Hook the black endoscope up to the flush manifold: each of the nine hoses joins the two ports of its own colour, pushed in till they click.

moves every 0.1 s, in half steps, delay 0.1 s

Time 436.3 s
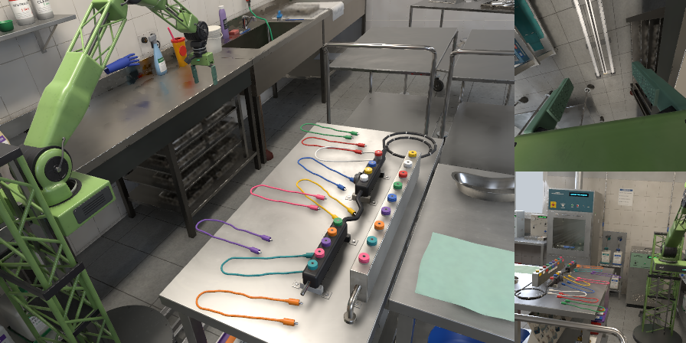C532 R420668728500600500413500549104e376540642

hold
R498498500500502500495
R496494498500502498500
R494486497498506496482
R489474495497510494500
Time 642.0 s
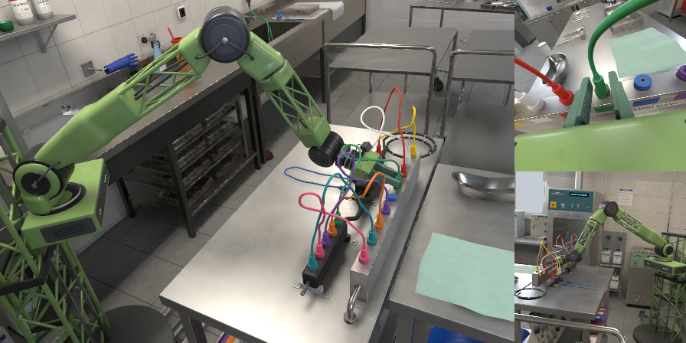C532 R591679496583528452450500413028e474565522

R460486522
R441480534
R424474544
R415468549504504500500
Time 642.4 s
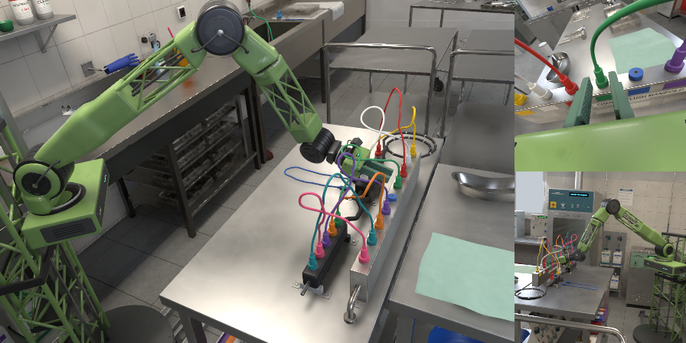C532 R583676501583528453451500413028e471559525

R412468545514508499500
R418470541524512496500
R430474527539520492500
R444476520551528489500
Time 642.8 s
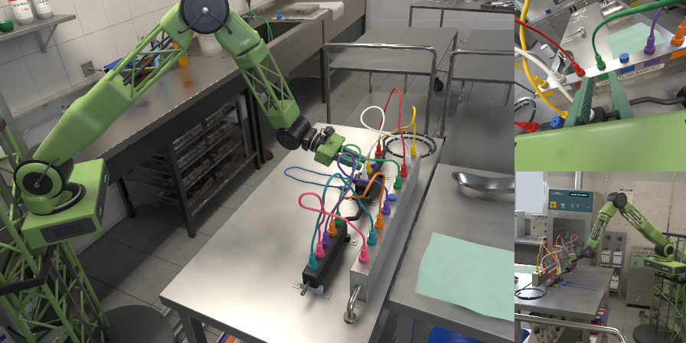C532 R564670511582531452447509416028e461546533

R449476513559532488500
R451476513561536486500
R453476513563538485500
R453478513563538485500
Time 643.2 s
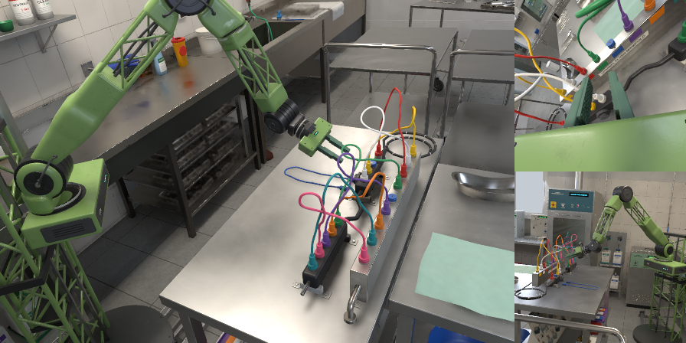C532 R554665514575543450434541437028e451535536

R453478511561540484500
R453476513561542484500
R453478513561544484500
R453476513561546484500
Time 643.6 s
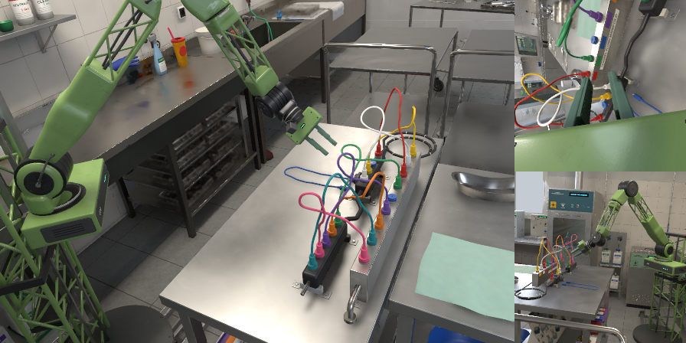C532 R542659517566558453430571491028e441524535

R457482517559546484500
R464490520559548484500
R483510526555550486500
R506534536553552486500
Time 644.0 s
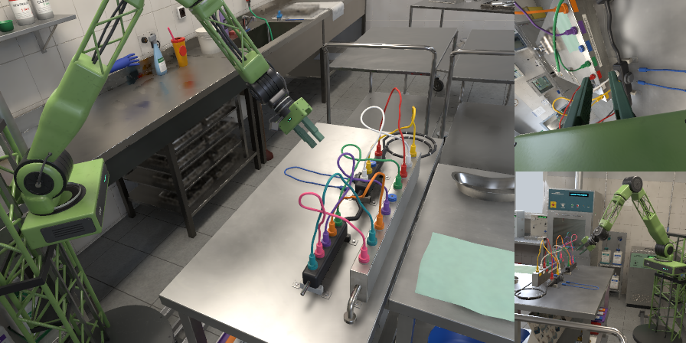C532 R533655521559570460447571546028e432515534

R531564547549554485500
R546584556545556485500
R557592560543556483500
R559594560543558483500
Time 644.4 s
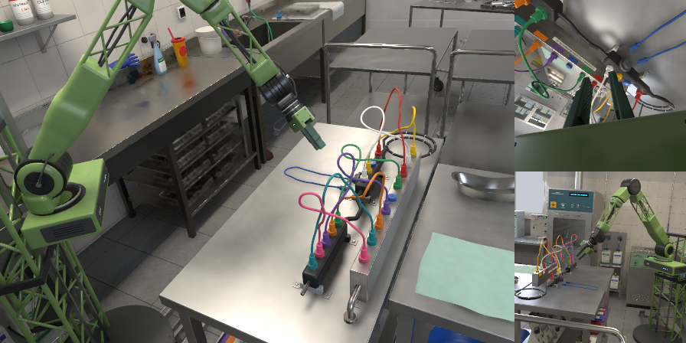C532 R538667531552578464482550584028e440524538

R557594560545558483500
R557592560543558483500
R554584555537554484500
R547572545533546487500
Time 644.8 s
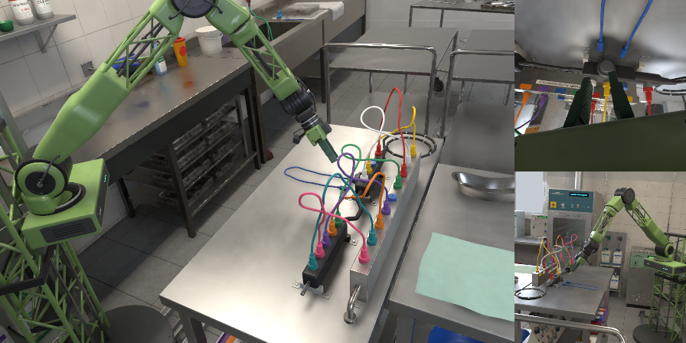C532 R549685542547582468522524594028e455542546

R532550533523532490500
R518530520513520493500
R507512509508510497500
hold
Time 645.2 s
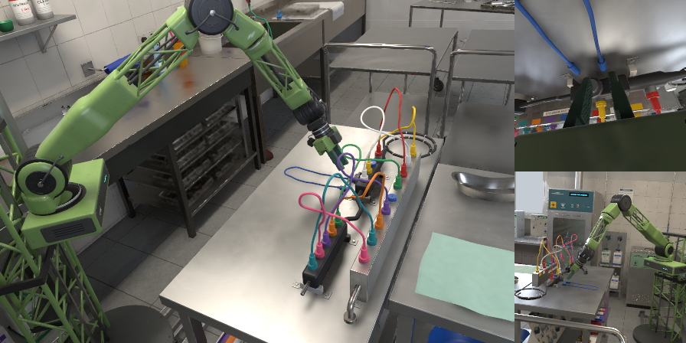C532 R558699551545584471553501585028e463554551

hold
R500498502
R502502500
R508514495498498498500
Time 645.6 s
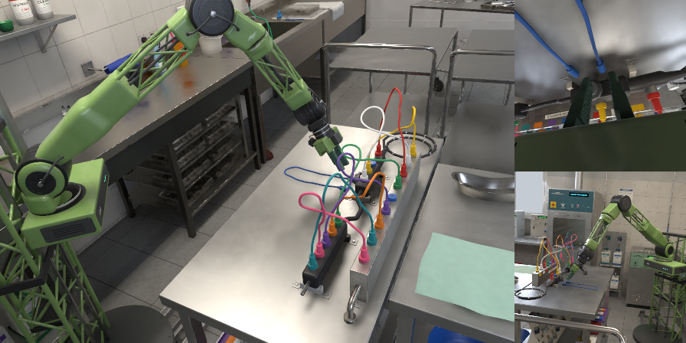C532 R558700552545585472554500584028e463554551

R515526492
R523540488
R525544485500500498500
R521540486
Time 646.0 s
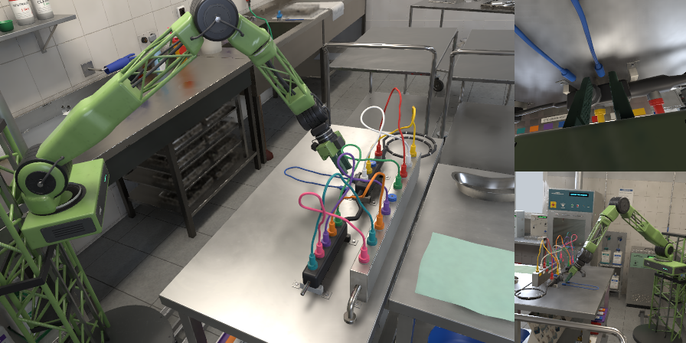C532 R561705550546584471553500585028e466559550

R515526490
R508512495
hold
R500500500
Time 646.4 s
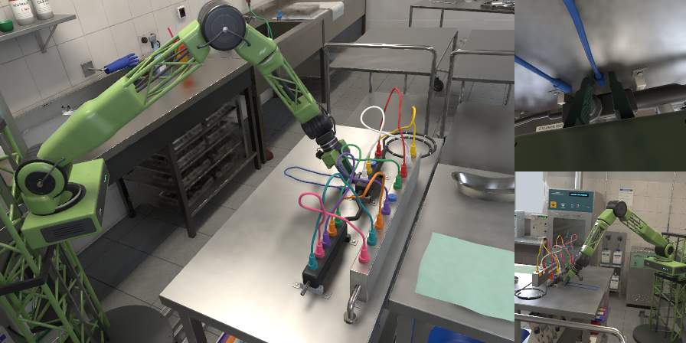C532 R565711548546584471553500585028e470565549

R500500500500500500472
hold
hold
hold
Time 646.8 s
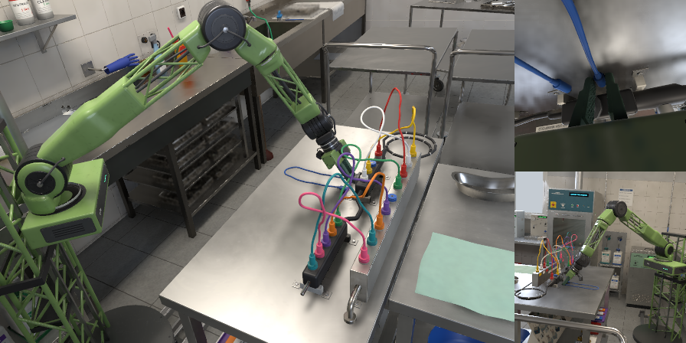C532 R565711548546584471553500585015e470565549

hold
hold
hold
hold
